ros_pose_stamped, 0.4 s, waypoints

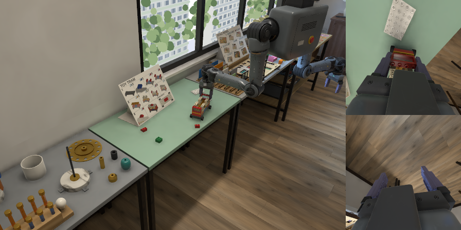R -55 -603 77, 0 0 -100, -97 26 0, 94. L 376 289 90, 0 0 -100, -86 -50 0, 63. Base. Camera -943 1493 1080, 69 -48 -54, -57 -82 0
right_pose: {position: {x: -0.0555, y: -0.6032, z: 0.0770}, orientation: {x: -0.608, y: 0.794, z: -0.001, w: 0.001}}
right_gripper: {position: 0.0940}
left_pose: {position: {x: 0.3759, y: 0.2886, z: 0.0901}, orientation: {x: 0.867, y: -0.498, z: 0.001, w: 0.001}}
left_gripper: {position: 0.0631}
base: {forward: 0.0000, left: 0.0000, turn_left: 0.000}

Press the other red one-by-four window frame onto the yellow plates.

right_pose: {position: {x: -0.0556, y: -0.6032, z: 0.0770}, orientation: {x: -0.608, y: 0.794, z: -0.001, w: 0.001}}
left_pose: {position: {x: 0.3745, y: 0.2896, z: 0.0869}, orientation: {x: 0.867, y: -0.499, z: 0.001, w: 0.001}}
left_gripper: {position: 0.0532}
base: {forward: -0.0001, left: 0.0000, turn_left: 0.000}
